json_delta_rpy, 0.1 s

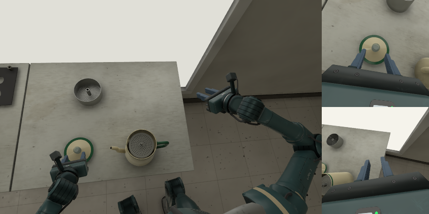R 477 -265 267, 67 13 -73, 20 -98 0, 31. L 439 267 81, 58 -8 -81, -13 -99 0, 54. Base. Camera 269 89 899, 30 -25 -92, -35 -93 14

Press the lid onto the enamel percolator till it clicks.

{}
